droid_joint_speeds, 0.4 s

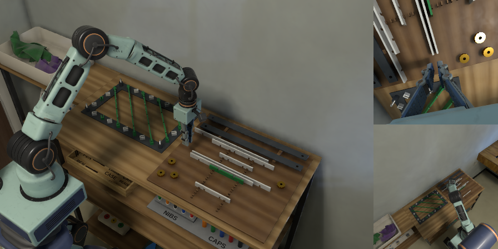R joints 4 42 -29 93 25 52 -132, 516 -225 78, 0 0 -100, -100 2 0, 12. Torso joints 331. Base. Camera -388 -826 1147, 61 41 -67, 55 -83 0

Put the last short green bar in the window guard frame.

[0.08, 0.08, 0.05, -0.03, 0.02, -0.04, -0.08, 0.91, 0.000, 0.000, 0.000, 0.000]
